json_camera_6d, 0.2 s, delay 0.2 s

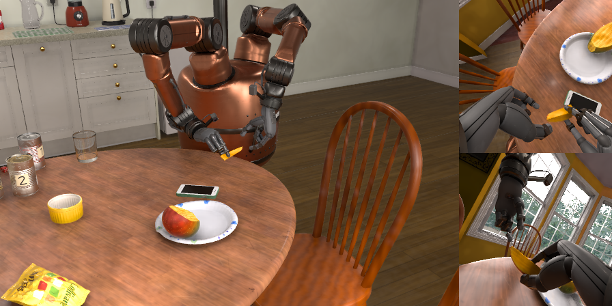R -10 4 1423, 61 79 -5, 18 -21 -96, 13, tips 12 20 105, 13 55 106, 5 37 60, -8 34 54. L 55 -37 1410, -72 53 44, -53 -84 13, 21, tips 13 -16 105, 13 -63 105, 5 -37 63, -8 -34 56. Camera 665, -2 -92 -39
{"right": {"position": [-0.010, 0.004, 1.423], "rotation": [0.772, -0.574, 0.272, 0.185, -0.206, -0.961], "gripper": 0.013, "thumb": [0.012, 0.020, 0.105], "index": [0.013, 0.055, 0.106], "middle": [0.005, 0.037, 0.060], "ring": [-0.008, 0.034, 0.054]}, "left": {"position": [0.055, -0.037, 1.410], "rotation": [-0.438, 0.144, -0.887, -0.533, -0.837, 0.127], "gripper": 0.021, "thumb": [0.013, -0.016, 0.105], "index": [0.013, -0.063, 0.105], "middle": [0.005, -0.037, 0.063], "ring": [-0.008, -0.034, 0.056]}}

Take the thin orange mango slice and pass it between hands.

{"right": {"position": [-0.006, 0.000, 1.430], "rotation": [0.757, -0.589, 0.282, 0.175, -0.233, -0.957], "gripper": 0.000, "thumb": [0.013, 0.026, 0.104], "index": [0.013, 0.049, 0.106], "middle": [0.005, 0.037, 0.061], "ring": [-0.009, 0.034, 0.054]}, "left": {"position": [0.051, -0.035, 1.411], "rotation": [-0.429, 0.140, -0.892, -0.526, -0.842, 0.121], "gripper": 0.021, "thumb": [0.013, -0.016, 0.105], "index": [0.013, -0.063, 0.105], "middle": [0.005, -0.037, 0.063], "ring": [-0.008, -0.034, 0.056]}}
